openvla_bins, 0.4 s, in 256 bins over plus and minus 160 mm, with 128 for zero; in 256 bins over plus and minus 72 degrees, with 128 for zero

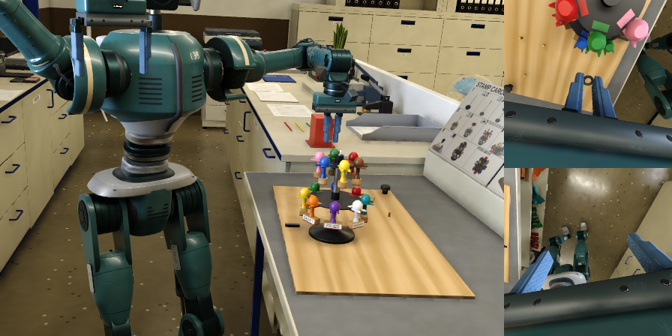R -247 -178 995, -5 95 30, -80 14 -58, 110. L 217 -83 1535, -5 95 30, -99 -1 -14, 14. Base. Camera 621, 5 -95 -30

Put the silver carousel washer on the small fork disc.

128 128 128 128 128 128 255 135 135 67 129 110 122 1 128 128 128
